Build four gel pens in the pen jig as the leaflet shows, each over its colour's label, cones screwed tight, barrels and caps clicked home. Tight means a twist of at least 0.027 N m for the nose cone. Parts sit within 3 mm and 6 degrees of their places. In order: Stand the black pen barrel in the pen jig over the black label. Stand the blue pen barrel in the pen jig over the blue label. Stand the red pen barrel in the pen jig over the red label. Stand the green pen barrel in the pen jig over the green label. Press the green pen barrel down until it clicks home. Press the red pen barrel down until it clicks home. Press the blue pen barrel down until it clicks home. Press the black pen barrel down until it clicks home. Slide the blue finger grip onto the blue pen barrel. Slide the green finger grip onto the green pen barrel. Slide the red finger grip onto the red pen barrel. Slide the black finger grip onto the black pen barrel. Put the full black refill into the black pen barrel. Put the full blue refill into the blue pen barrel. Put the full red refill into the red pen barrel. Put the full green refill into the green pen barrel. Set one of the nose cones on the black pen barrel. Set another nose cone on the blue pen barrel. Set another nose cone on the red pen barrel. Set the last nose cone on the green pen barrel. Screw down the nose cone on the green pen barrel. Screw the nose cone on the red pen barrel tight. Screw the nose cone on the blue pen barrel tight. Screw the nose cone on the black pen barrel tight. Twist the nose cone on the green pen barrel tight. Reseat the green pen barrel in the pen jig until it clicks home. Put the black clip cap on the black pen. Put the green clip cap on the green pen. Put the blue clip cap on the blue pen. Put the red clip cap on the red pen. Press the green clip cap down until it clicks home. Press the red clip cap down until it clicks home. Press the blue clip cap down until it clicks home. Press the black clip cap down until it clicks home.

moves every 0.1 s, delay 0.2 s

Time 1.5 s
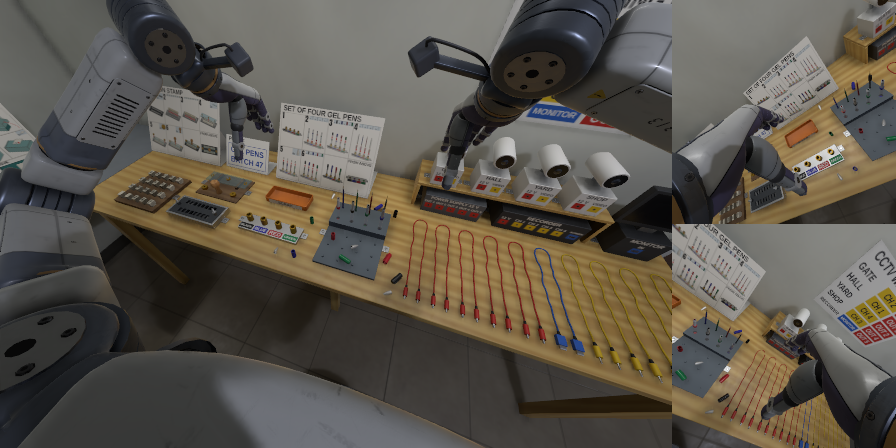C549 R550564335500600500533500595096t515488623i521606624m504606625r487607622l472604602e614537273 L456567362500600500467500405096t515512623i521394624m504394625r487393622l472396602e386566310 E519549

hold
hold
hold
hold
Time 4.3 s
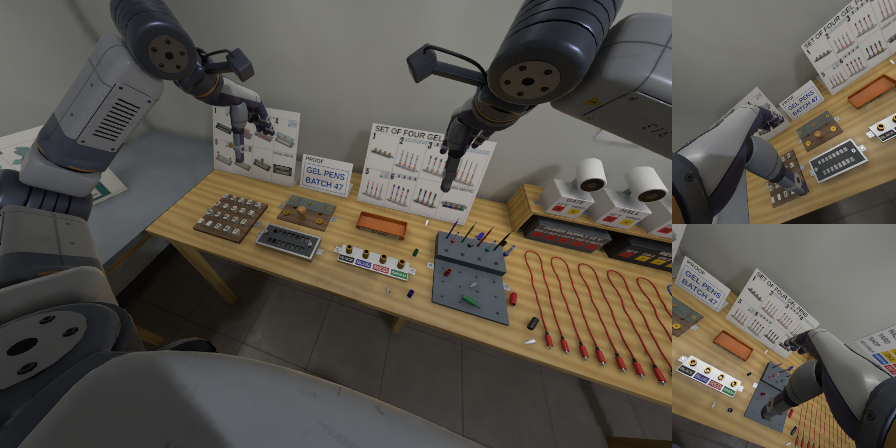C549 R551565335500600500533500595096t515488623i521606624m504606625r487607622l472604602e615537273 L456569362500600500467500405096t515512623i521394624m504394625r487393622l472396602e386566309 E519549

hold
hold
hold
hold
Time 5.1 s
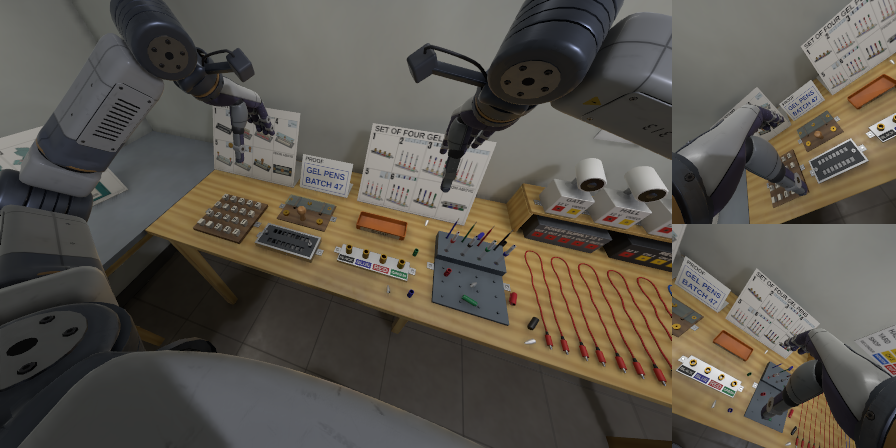C549 R550565335500600500533500595096t515488623i521606624m504606625r487607622l472604602e614537273 L456569362500600500467500405096t515512623i521394624m504394625r487393622l472396602e385566309 E519549

E481499
E453499
E423498
E408498
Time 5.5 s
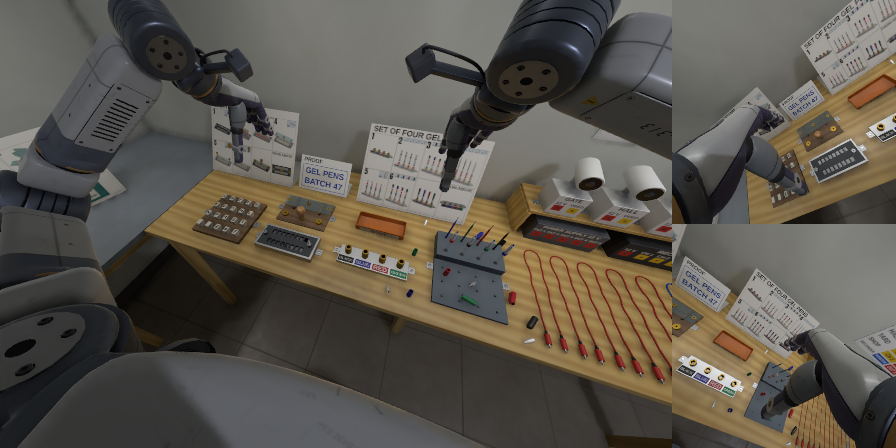C549 R547565337500600500529500596096t515488623i521606624m504606625r487607622l472604602e612537277 L452569360500600500471500404096t515512623i521394624m504394625r487393622l472396602e383567305 E517549

E415498
E443498
hold
hold
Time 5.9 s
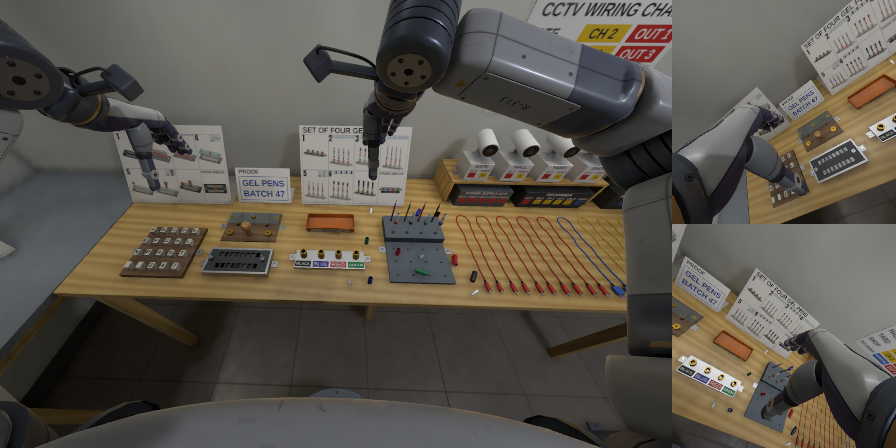C549 R507565346500600500495500600096t515488623i521606624m504606625r487607622l472604602e589538313 L410569336500600500505500400096t515512623i521394624m504394625r487393622l472396602e364567261 E497549

hold
hold
hold
hold
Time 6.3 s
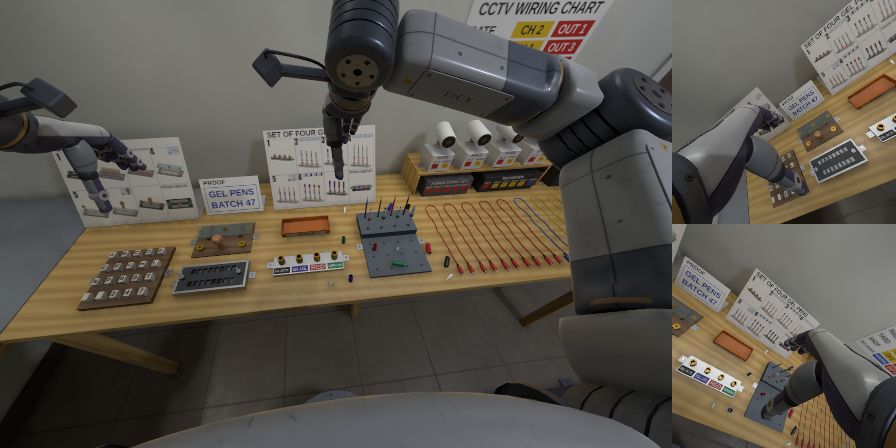C549 R499565347500600500488500599096t515488623i521606624m504606625r487607622l472604602e584538318 L403569330500600500512500401096t515512623i521394624m504394625r487393622l472396602e362567252 E493549

hold
Rr500499500
Ri501500500m501500500r500480501l501492504
Ri502500500m502500500r501448487l503463506
Ri502500500r502439457l507440486
Rr502461448l506449460
Rr502488463l507477456
Rr501499489l501496476
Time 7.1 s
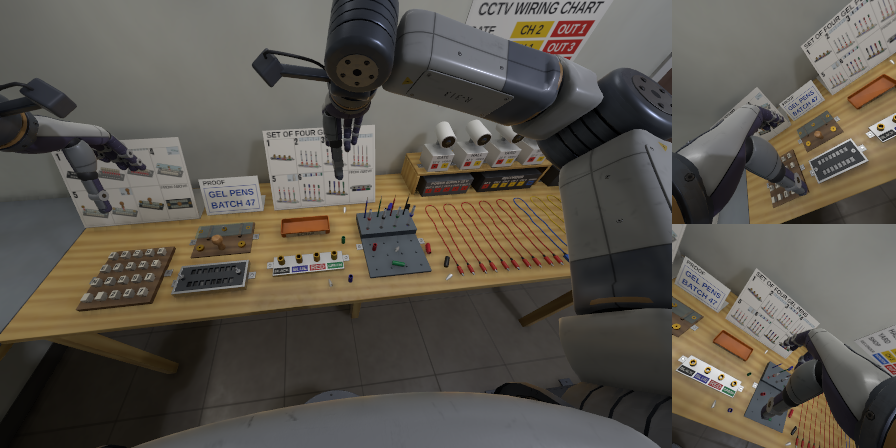C549 R499565347500600500488500599096t515488623i523605624m506606625r489544592l475549598e584538318 L403569330500600500512500401096t515512623i521394624m504394625r487393622l472396602e362567252 E493549

Rr500500498l500500492
Rt500505501i500493501m500494500r500500497l500501495 L501503501500500499500t500495501i500505501m500506500r500506500l500504502
Rt500512501i500485501m500488500 L505516503501502495500t500489501i500512501m500512500r500512500l500509505
Rt500514501i500486501m500488500 L510530505502505490500t500486501i500514501m500512500r500512500l500507504
